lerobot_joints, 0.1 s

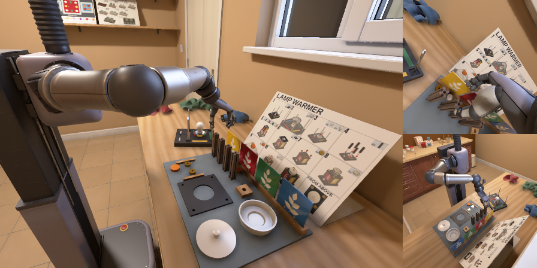R joints 105 57 74 111 -115 -68 67, 530 -160 168, -4 0 -100, 99 -10 -4, 49, tips 12 8 105, 20 70 105, 5 70 105, -8 34 55. Torso joints 824. Base. Camera 232 -715 458, 33 82 -47, 93 -36 2
{"j1.pos": 105.1, "j2.pos": 56.6, "j3.pos": 74.3, "j4.pos": 111.4, "j5.pos": -115.1, "j6.pos": -68.3, "j7.pos": 66.7, "grip.pos": 61, "thumb_x.pos": 12.2, "thumb_y.pos": 8.5, "thumb_z.pos": 104.5, "index_x.pos": 19.6, "index_y.pos": 69.9, "index_z.pos": 105.5, "middle_x.pos": 5.3, "middle_y.pos": 70.4, "middle_z.pos": 105.0, "ring_x.pos": -8.2, "ring_y.pos": 34.0, "ring_z.pos": 55.3, "t1.pos": 823.6, "forward.pos": 0.0, "left.pos": 0.0, "turn_left.pos": 0.0}

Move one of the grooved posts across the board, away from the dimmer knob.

{"j1.pos": 103.9, "j2.pos": 62.1, "j3.pos": 73.1, "j4.pos": 112.5, "j5.pos": -116.7, "j6.pos": -60.7, "j7.pos": 58.5, "grip.pos": 61, "thumb_x.pos": 12.1, "thumb_y.pos": 8.4, "thumb_z.pos": 104.5, "index_x.pos": 19.6, "index_y.pos": 70.1, "index_z.pos": 105.5, "middle_x.pos": 5.2, "middle_y.pos": 70.8, "middle_z.pos": 105.4, "ring_x.pos": -8.2, "ring_y.pos": 34.0, "ring_z.pos": 55.5, "t1.pos": 823.8, "forward.pos": -0.1, "left.pos": 0.1, "turn_left.pos": 0.0}
